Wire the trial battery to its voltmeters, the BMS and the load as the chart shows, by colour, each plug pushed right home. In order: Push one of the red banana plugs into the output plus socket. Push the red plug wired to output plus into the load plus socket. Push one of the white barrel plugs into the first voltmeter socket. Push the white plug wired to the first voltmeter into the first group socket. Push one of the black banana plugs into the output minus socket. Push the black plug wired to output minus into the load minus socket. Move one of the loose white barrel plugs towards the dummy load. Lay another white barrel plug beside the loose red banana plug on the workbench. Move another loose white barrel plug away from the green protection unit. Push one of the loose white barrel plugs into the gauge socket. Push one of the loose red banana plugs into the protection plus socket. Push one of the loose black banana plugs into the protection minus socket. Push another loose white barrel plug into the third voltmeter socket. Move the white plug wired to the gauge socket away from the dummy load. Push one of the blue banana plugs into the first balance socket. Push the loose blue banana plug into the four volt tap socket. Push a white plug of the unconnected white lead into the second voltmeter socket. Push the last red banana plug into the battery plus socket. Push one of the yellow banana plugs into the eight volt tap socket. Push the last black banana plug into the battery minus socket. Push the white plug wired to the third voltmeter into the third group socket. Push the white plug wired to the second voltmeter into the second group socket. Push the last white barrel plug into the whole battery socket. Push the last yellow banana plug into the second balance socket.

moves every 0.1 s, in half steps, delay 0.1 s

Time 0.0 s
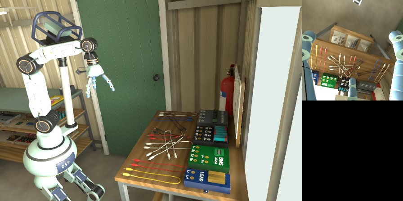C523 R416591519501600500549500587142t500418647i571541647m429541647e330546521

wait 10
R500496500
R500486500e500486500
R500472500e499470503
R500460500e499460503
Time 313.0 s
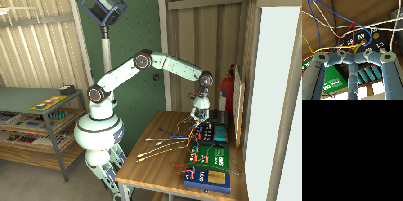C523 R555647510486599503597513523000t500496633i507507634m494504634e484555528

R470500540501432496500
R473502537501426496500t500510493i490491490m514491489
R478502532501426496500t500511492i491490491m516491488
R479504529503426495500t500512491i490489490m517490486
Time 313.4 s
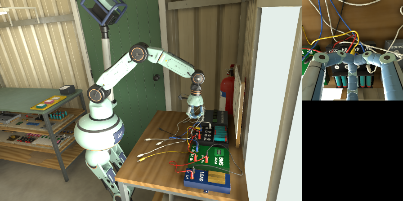C523 R549647518490599497575509565000t500496634i505507632m493504634e478546534

R481510527503426497500
R482518524505424496500t500508493i493491492m514492489
R485522521505424496500i494492493m513492490
R487524519505426496500i493491492m514492489
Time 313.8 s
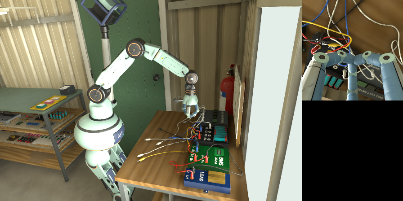C523 R545649524495600495527506596000t500496634i504507632m493504634e474540538

R487528519506426498500t500506495i496493495m511494492
R487532519506424498500t500502497i501496498m506498496
R487542519506426498500
R487550520504430499500t500502497m505499496
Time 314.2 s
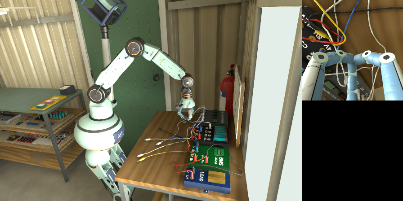C523 R542656528499600498471502596000t500495634i505506632m493503634e474540539

R489560518504452499500t500502498
R487564512502476501500i499497499
R483556507
R481544506m505499497
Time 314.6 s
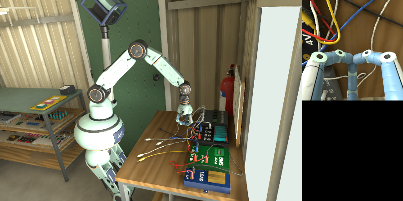C523 R539670532499600500437500578000t500494633i506505632m493504634e479545539

R484530503t500502498
R490518501t500504498m505498497
Rt500508496i495495496m510495493
R500502500t500512492i490492491m515492488
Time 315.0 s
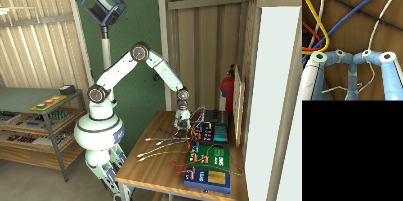C523 R536676533499600500438500578000t500494633i506505632m493504634e480547539

R500500500t500512492i489492490m516491487
Rt500512492
R500496500
R499482498499500498500t500505495i494494494m509494492
